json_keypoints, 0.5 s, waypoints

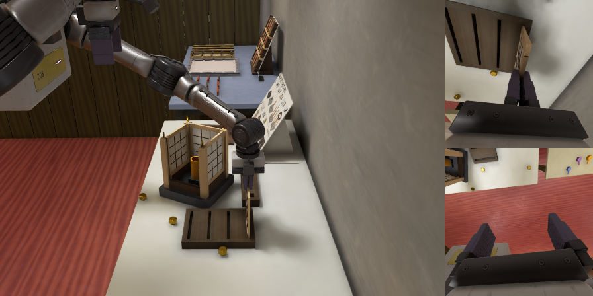R 319 -227 642, 0 0 -100, 9 -100 0, 94. L 621 9 175, 0 0 -100, 100 2 0, 5. Base. Camera 577 -1088 854, -3 89 -45, 100 2 -2
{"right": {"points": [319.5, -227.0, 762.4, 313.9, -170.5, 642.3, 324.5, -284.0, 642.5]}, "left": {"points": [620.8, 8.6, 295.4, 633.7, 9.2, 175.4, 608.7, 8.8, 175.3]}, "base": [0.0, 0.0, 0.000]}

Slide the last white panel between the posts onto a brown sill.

{"right": {"points": [319.7, -226.8, 762.5, 314.1, -170.3, 642.4, 324.7, -283.8, 642.6]}, "left": {"points": [584.3, 32.4, 414.6, 593.4, 28.1, 294.6, 575.3, 36.6, 294.6]}, "base": [0.0, -0.2, 0.000]}
